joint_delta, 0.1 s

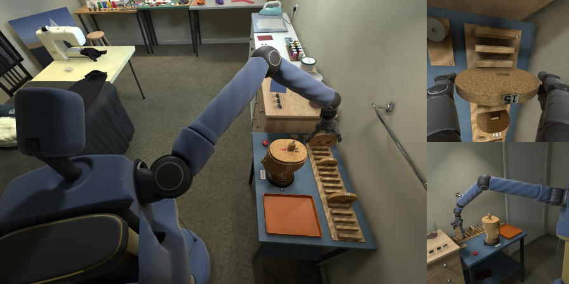R joints 119 45 117 74 34 26 -118, 373 -1119 82, -6 -20 -98, -27 -94 21, 152, tips 0 -96 174, 15 93 176, -15 93 176. Torso joints 617. Base. Camera -281 -339 1060, 63 -9 -77, -20 -98 -5

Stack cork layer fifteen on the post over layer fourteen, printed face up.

R500500500501500499500500t500502501i500501500m500500500 B500500500
